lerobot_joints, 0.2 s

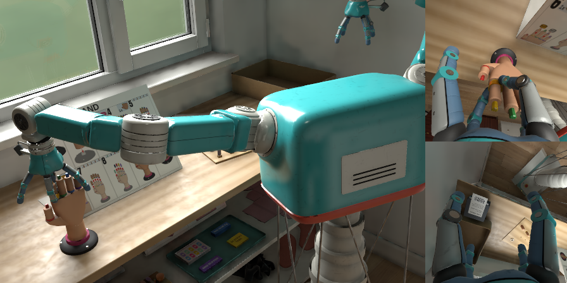R joints 130 78 -93 92 -57 105 131, 437 -324 328, 0 0 -100, 0 100 0, 126, tips 0 -73 123, 72 0 123, 0 72 123, -72 0 123. L joints 89 139 -95 82 -72 92 -46, 134 750 171, 0 -1 -100, 99 -10 0, 19, tips 0 15 123, 80 0 120, 0 -18 123, -79 0 120. Torso joints 299. Base. Camera -936 692 797, 84 -28 -46, -35 -93 -7
{"right_j1.pos": 129.6, "right_j2.pos": 78.1, "right_j3.pos": -93.3, "right_j4.pos": 91.8, "right_j5.pos": -57.2, "right_j6.pos": 104.8, "right_j7.pos": 131.4, "right_grip.pos": 100, "right_thumb_x.pos": 0.0, "right_thumb_y.pos": -72.6, "right_thumb_z.pos": 123.2, "right_index_x.pos": 72.4, "right_index_y.pos": 0.0, "right_index_z.pos": 123.3, "right_middle_x.pos": 0.0, "right_middle_y.pos": 72.4, "right_middle_z.pos": 123.3, "right_ring_x.pos": -72.4, "right_ring_y.pos": 0.0, "right_ring_z.pos": 123.3, "left_j1.pos": 89.3, "left_j2.pos": 139.3, "left_j3.pos": -94.8, "left_j4.pos": 81.6, "left_j5.pos": -71.7, "left_j6.pos": 91.6, "left_j7.pos": -46.3, "left_grip.pos": 15, "left_thumb_x.pos": 0.0, "left_thumb_y.pos": 15.0, "left_thumb_z.pos": 122.6, "left_index_x.pos": 80.0, "left_index_y.pos": 0.0, "left_index_z.pos": 119.6, "left_middle_x.pos": 0.0, "left_middle_y.pos": -17.6, "left_middle_z.pos": 123.1, "left_ring_x.pos": -78.9, "left_ring_y.pos": 0.0, "left_ring_z.pos": 120.0, "t1.pos": 298.9, "forward.pos": 0.0, "left.pos": 0.0, "turn_left.pos": 0.0}

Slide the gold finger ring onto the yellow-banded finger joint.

{"right_j1.pos": 129.5, "right_j2.pos": 78.1, "right_j3.pos": -93.3, "right_j4.pos": 91.8, "right_j5.pos": -57.2, "right_j6.pos": 104.8, "right_j7.pos": 131.4, "right_grip.pos": 100, "right_thumb_x.pos": 0.0, "right_thumb_y.pos": -72.5, "right_thumb_z.pos": 123.2, "right_index_x.pos": 72.3, "right_index_y.pos": 0.0, "right_index_z.pos": 123.3, "right_middle_x.pos": 0.0, "right_middle_y.pos": 72.3, "right_middle_z.pos": 123.3, "right_ring_x.pos": -72.3, "right_ring_y.pos": 0.0, "right_ring_z.pos": 123.3, "left_j1.pos": 89.2, "left_j2.pos": 139.2, "left_j3.pos": -94.7, "left_j4.pos": 81.5, "left_j5.pos": -71.6, "left_j6.pos": 91.6, "left_j7.pos": -46.3, "left_grip.pos": 16, "left_thumb_x.pos": 0.0, "left_thumb_y.pos": 16.5, "left_thumb_z.pos": 122.6, "left_index_x.pos": 79.7, "left_index_y.pos": 0.0, "left_index_z.pos": 119.8, "left_middle_x.pos": 0.0, "left_middle_y.pos": -19.1, "left_middle_z.pos": 123.1, "left_ring_x.pos": -79.6, "left_ring_y.pos": 0.0, "left_ring_z.pos": 120.1, "t1.pos": 298.9, "forward.pos": 0.0, "left.pos": 0.0, "turn_left.pos": 0.0}
